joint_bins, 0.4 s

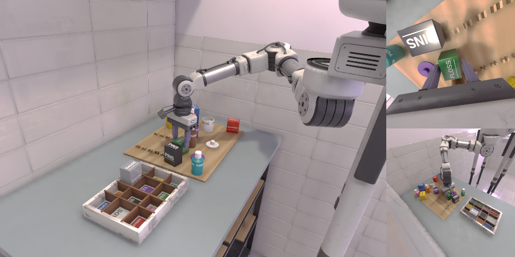R joints 55 99 -105 112 93 -73 -29, 698 -7 59, 1 0 -100, 100 -10 1, 50. Torso joints 657. Base. Camera 140 711 562, 52 -74 -44, -80 -60 6

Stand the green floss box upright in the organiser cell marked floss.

126 131 126 127 131 129 128 24 128 128 128 128
